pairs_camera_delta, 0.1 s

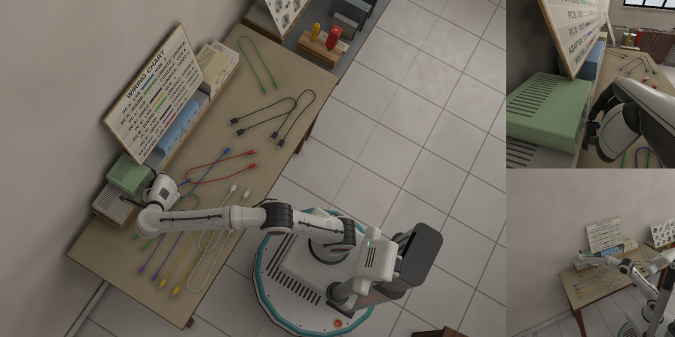R -387 67 1970, -45 1 89, 59 -75 30, 0, tips 21 51 154, 26 80 158, 9 64 89, -14 61 80, -31 59 73. Base. Camera 1973, 6 -33 -94

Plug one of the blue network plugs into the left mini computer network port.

position x=-6 y=-2 z=+2 rotation rx=+0.0 ry=+0.6 rz=+1.4 thumb thumb_x=+9 thumb_y=+28 thumb_z=-16 index index_x=+7 index_y=-29 index_z=-21 middle middle_x=+0 middle_y=+0 middle_z=+0 ring ring_x=+0 ring_y=+0 ring_z=-1 little little_x=+1 little_y=+0 little_z=+0 | base forward=+0 left=+0 turn_left=+0.0
